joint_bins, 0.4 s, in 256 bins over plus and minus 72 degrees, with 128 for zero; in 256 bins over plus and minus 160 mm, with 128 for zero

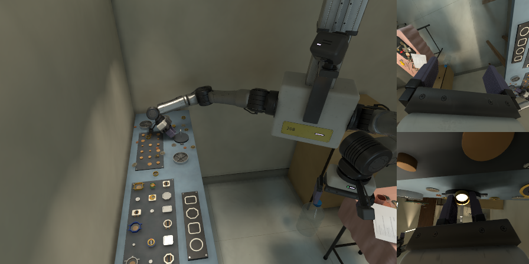R joints -59 56 58 67 100 -113 18, 53 -711 32, -7 66 -75, -92 -32 -20, 28. L joints 117 16 -100 71 -65 97 -125, 580 62 386, 0 0 -100, 0 -100 0, 94. Torso joints 338. Camera 1078 -129 914, -74 -30 -60, -36 93 -1

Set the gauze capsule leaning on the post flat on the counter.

124 111 149 158 97 144 138 71 128 128 128 128 128 128 128 255 128
